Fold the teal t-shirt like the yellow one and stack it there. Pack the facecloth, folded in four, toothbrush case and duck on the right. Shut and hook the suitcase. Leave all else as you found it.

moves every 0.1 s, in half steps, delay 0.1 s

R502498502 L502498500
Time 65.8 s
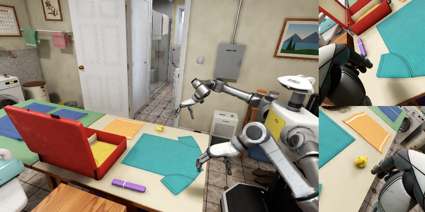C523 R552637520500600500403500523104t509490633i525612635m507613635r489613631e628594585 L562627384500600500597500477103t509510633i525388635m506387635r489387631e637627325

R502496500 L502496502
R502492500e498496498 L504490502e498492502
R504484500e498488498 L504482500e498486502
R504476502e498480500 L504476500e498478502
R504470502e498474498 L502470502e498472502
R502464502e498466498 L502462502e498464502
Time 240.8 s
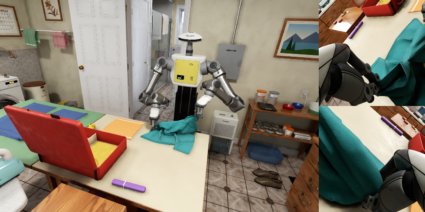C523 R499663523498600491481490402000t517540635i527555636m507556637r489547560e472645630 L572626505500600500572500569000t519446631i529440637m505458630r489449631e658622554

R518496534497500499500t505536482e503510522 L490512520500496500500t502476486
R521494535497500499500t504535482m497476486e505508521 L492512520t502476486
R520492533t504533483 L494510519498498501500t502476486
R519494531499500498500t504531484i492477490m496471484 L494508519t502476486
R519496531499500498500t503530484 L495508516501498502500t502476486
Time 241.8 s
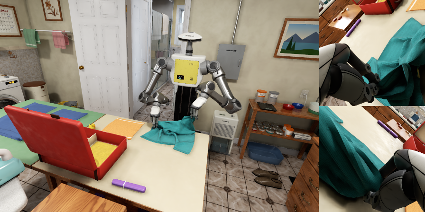C523 R500663530496599485481484403000t518549633i528563638m509568642r489547560e471647638 L567631510500600500570500572000t519446631i529440637m505458630r489449631e655627556

Rt503528485 Lt502476486
Rt503527485 Lt502476486
Rt503527485 L506496506t502476486
Rt503527485 L509494508t502476486
Rt503527485 L509494508t502476486
Rt503527485 Lt502476486
Rt503527485 L506496506t502476486
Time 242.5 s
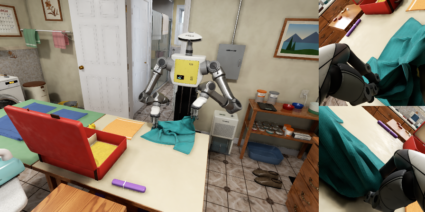C523 R500663530496599485481484403000t518549633i528563638m509568642r489547560e472647638 L568631510500600500570500572000t519446631i529440637m505458630r489449631e656627556

Rt503527485 Lt502476486
Rt503527485 Lt502476486
Rt503527485 Lt502476486
R520494523t503527485 L506498511t502476486
R523494530t503527485 L506502517500498500500t502476486
R525494536t503527485 L507506521t502476486
R526494538t503527485 L506508523498498501500t502476486
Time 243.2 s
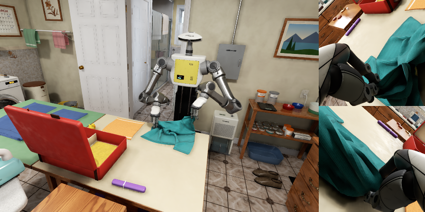C523 R500663532496599485481484403001t519550632i528563638m509570643r489547560e472648639 L568633512500600500569499572000t519446631i529440637m505458630r489449631e656628558

R524496540t503527485 L507510527498496501500t502476486
R526496544t503526485 L508510529t502476486
R524496545t503526485 L508510529500498500500t502476486
R523498543t503525486i491470488 L507510525500498500500t502476486
R523496543t502524486 L507510525501496502500t502476486
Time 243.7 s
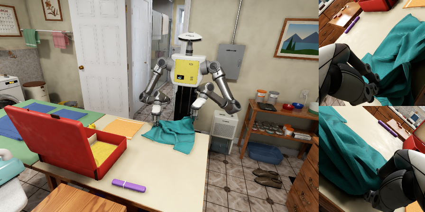C523 R502663537496599485480484403000t519552631i529567639m509569642r489547560e472649644 L569636518500600500567500574000t519446631i529440637m505458630r489449631e658631562

R526494544t502524487 L507508527t502476486
R522496539t502522487 L508506525500498500500t502476486
R518496534t502522487 L506504519t502476486
Rt502521487 L506500511t502476486
Rt502521487i488469488 Lt502476486
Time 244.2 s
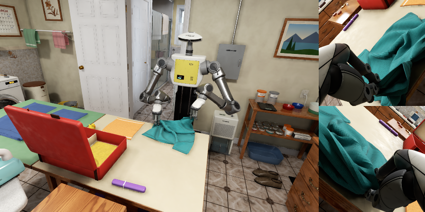C523 R503663541497599485480485403000t519554630i531566638m509568642r489547560e473650647 L569639522500600500566500575000t519446631i529440637m505458630r489449631e658634565

R516496522t502521487 Lt502476486
Rt502521488 Lt502476486
Rt502521488 Lt502476486
R514496523t502521488 Lt502476486
R515496526t502521488 L505494509t502476486
R517496530t502521488 L506494513t502476486
R521496535t502521488 L510494516t502476486
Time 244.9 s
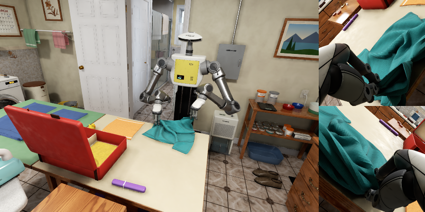C523 R503663542497599485480485403000t519554630i531566638m509569642r489547560e473650648 L569639522500600501566500575000t519446631i529440637m505458630r489449631e658634565

R522496539t502521488 L510494518t502476486
R523496543t502521488 L511494520t502476486
R524496545t501520488 L511494520t502476486
R526496546t501518489 L511494520t502476486
R526496546t501518489e499502515 L511494520t502476486
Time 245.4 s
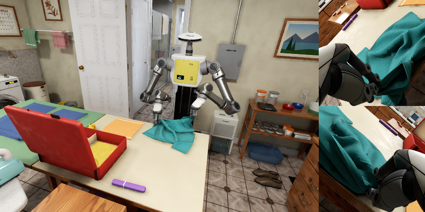C523 R504663546497599485480485403000t520557629i532568639m509575643r489547560e474651651 L570639526500600500566500575000t519446631i529440637m505458630r489449631e659635567

R524496545t501518489 L511494520t502476486
R523496543t501518489 L510494518t502476486
R522496541t501518489 L512494515t502476486
R522496539t501517490 L511494513t502476486
Rt501517490 Lt502476486
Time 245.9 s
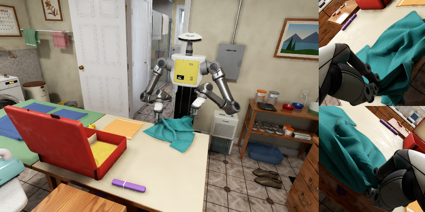C523 R506663550497599485480485403000t520558629i532569639m510576644r489547560e474651654 L571639529500600500566500575000t519446631i529440637m505458630r489449631e661635569

Rt501517490 Lt502476486
Rt501517490 Lt502476486
Rt501517489 Lt502476486
Rt501517489 Lt502476486
R518494528t501517490 Lt502476486
R519496531t501517490 Lt502476486
R521496535t501517490 Lt502476486
R521496537t501517490 Lt502476486
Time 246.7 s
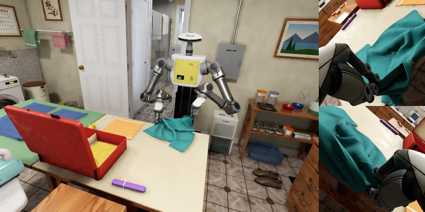C523 R507663551497599485480485403000t520558629i533569639m510577644r489547560e474651655 L571639529500600501566500575000t519446631i529440637m505458630r489449631e661635569

R522496539t501517490 Lt502476486
R522496541t501517490 Lt502476486
R522496541t501517490 Lt502476486
R521494542t501517490 Lt502476486
R521494542t501517490 Lt502476486
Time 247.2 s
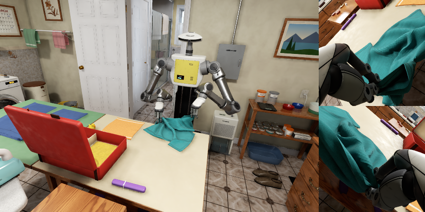C523 R508663554497599485480485403000t520558629i533569639m510577644r489547560e475652657 L571639529500600501566500575000t519446631i529440637m505458630r489449631e661635569

R521496542t501517490 Lt502476486
R522496539t501517490 Lt502476486
R519496538t501517490 Lt502476486
R519496536t501517490 Lt502476486
Rt501516490 Lt502476486
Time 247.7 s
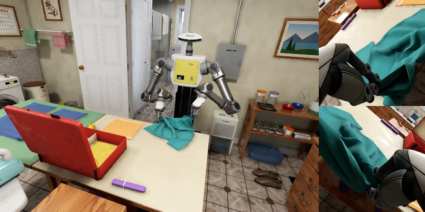C523 R509663557497599485480485403000t520558629i533569639m510578644r489547560e475652660 L571639529500600501566500575000t519446631i529440637m505458630r489449631e661635569

Rt501516490 Lt502476486
Rt501516490 Lt502476486
Rt501516490 Lt502476486
R517496530t501516490 Lt502476486
R517496532506498498500t501516490 Lt502476486
R519496536t501516490 Lt502476486
R520494540508498497500t501516490 Lt502476486
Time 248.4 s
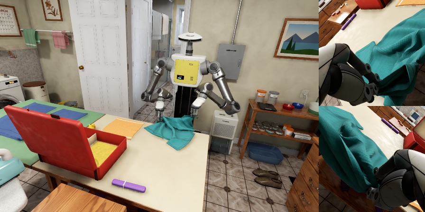C523 R509663558497599486480486403000t520558629i533569639m510578644r489547560e476652660 L571639529500600501566500575000t519446631i529440637m505458630r489449631e661635569

R519496542510498499500t501516490 Lt502476486
R519496542510498499500t501516490m494454479 Lt502476486
R518496540509496497500t501516490 Lt502476486
R517496538t501516490 Lt502476486
R517496537508498497500t501516490 Lt502476486
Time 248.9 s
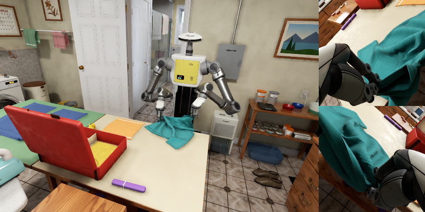C523 R510663561498600490480490403000t520559629i533570639m510580644r489547560e476653660 L571639529500600501566500575000t519446631i529440637m505458630r489449631e661635569

Rt501516490 Lt502476486
Rt501516490 Lt502476486
Rt501516490 Lt502476486
Rt501515490 Lt502476486
Rt501515490 Lt502476486
R515498531t501515490 Lt502476486
R516498535t501515491 Lt502476486
R517498538t501515491 Lt502476486
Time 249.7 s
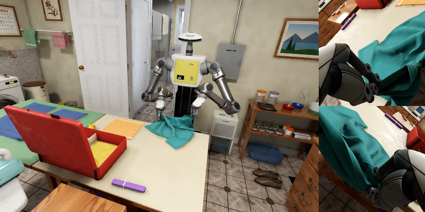C523 R510663562499600491479491403000t520559628i533570639m510581644r489547560e477653661 L571639529500600501566500575000t519446631i529440637m505458630r489449631e661635569

R518498540t501515491 Lt502476486
R519498542t501515491 Lt502476486
R519498544t501515491 Lt502476486
R519498542t501515491e498500511 Lt502476486
R518498540t501515491 Lt502476486
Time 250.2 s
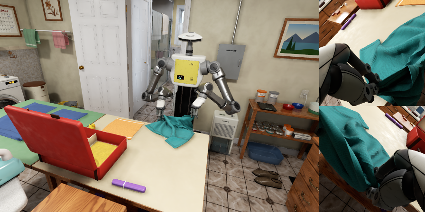C523 R512663566499600491480491403000t520559629i533570639m510581644r489547560e477653663 L571639529500600501566500575000t519446631i529440637m505458630r489449631e660635569

R515498533t501515491 Lt502476486
Rt501515491 Lt502476486
Rt501516490 Lt502476486
R506500519t501516490 Lt502476486
Rt501516490 Lt502476486
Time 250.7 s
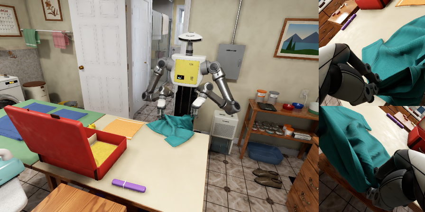C523 R513663568499600492480492402000t520559629i533569639m510575643r489547560e477653664 L572639530500600500566500575000t519446631i529440637m505458630r489449631e660635569

Rt501516490 Lt502476486
R508498523t501516490 Lt502476486
R509498526t501516490 Lt502476486
R512498530t501516490 Lt502476486
R513498532t501517490 Lt502476486
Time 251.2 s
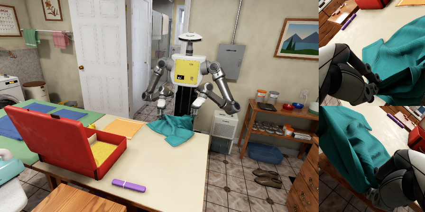C523 R514663570499600492480492402000t520556629i532566638m509563640r489547560e477653665 L572639530500600500566500575000t519446631i529440637m505458630r489449631e660635569

R507498527t501519489m496471483 Lt502476486
R502502518t502521489m497476486 Lt502476486
R500504513t502522488 Lt502476486
R501502510t502522488 Lt502476486
R501500510501500502500t502522488 Lt502476486
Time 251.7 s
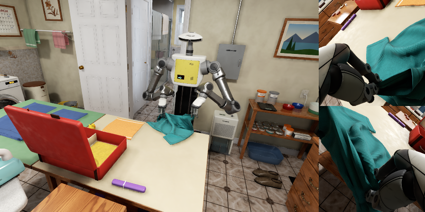C523 R516663574499600493480493402000t519553630i531564638m506556638r489547560e478653668 L572639530500600500566500575000t519446631i529440637m505458630r489449631e660635568

Rt502522488 Lt502476486
Rt502522488 Lt502476486
Rt502522488 Lt502476486
Rt502522488 Lt502476486
Rt502522488 Lt502476486
Rt502522488 Lt502476486
Rt502522488 Lt502476486
Rt502522488 Lt502476486
R496496501t502522488 L501496497t502476486
R496488495502498499500t502522488 L502492495498498501500t502476486
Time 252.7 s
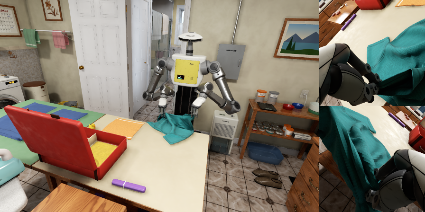C523 R516663574499600493480493402000t519553630i531564638m506556638r489547560e478654668 L572639530500600500566500575000t519446631i529440637m505458630r489449631e660635568

R495480487503496501500t502522488 L501488491t502476486
R496476482504496501500t502522488 L502486489496500501500t502476486
R497472478504496501500t502522488 L502484489496500501500t502476486
R495466474504496499500t502522488 L502482489497500503500t502476486
R495464472504494499500t502522488 L502480487497500503500t502476486
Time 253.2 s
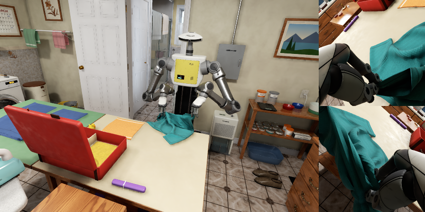C523 R515656569499600496483496401000t519553630i531563638m506556638r489547560e478653657 L572636527498600498566502575000t519446631i529440637m505458630r489449631e660634567

R496462470506494500500t502522488 L501480485495500504500t502476486
R495462466504494501500t502522488 L501478485t502476486
R491460463t502522488i489472489e488484434 L501478485497500503500t502476486
R491462463500496500500t502522488 L501478485495500504500t502476486
R491462463498496501500t502522488 L499478485495500504500t502476486
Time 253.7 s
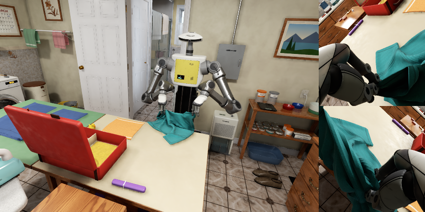C523 R514647560500600499488499401000t519553630i530564638m506555638r489547560e476650641 L572631523495600495566507575000t519446631i529440637m505458630r489449631e660632565

R491464463496496499500t502522488 L500478487495500504500t502476486
R491464463494496500500t502522488 L502480487t502476486
R492466465494496500500t502522488 L502482487497500503500t502476486
R490468465494498500500t502522488 L500482487497500503500t502476486
R491474467494498502500t502522488 L499482490497500503500t502476486
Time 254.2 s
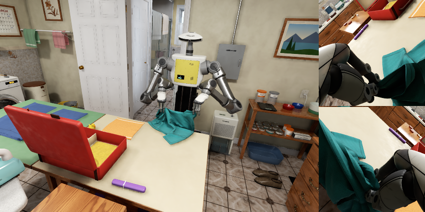C523 R512639550500600495491495401000t519553630i530563638m506555638r489547560e475647631 L572627519493599492565511575000t519446631i529440637m505458630r489449631e660631563

R492476469494498502500t502522488 L499484492497500503500t502476486
R493478473496498499500t502522488 L500486494496500501500t502476486
R492480477496498499500t502522488 L500488494496500501500t502476486
R495486485t502522488 L501490496t502476486
R496492493t502522488 Lt502476486
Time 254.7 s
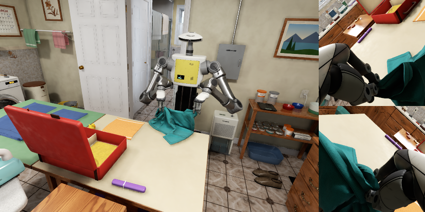C523 R510634542499600492493492401000t519553630i530563638m506555638r489547560e473644625 L572624517491599490565514574000t519446631i529440637m505458630r489449631e660629561

Rt502522488 Lt502476486
Rt502522488 Lt502476486
Rt502522488 Lt502476486
Rt502522488 Lt502476486
Rt502522488 Lt502476486
Rt502522488 L496498501t502476486
R499500503t502522488 L494500500t502476486
